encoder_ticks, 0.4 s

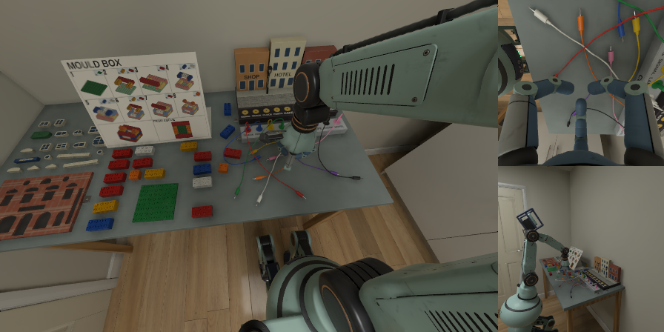R joints -8 -10 125 -2 54 37, 311 43 116, 0 1 -100, 88 -47 0, 23, tips 0 -20 133, 17 10 132, -17 10 133. Torso joints 139. Base. Camera 51 202 553, 49 -6 -87, -12 -99 0
1958,1932,3465,2029,2661,2470,23,0,-20,133,17,10,132,-17,10,133,139,0,0,2048

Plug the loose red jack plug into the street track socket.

2025,1871,3636,2041,2557,2593,24,0,-20,132,17,10,132,-17,10,132,139,0,0,2048
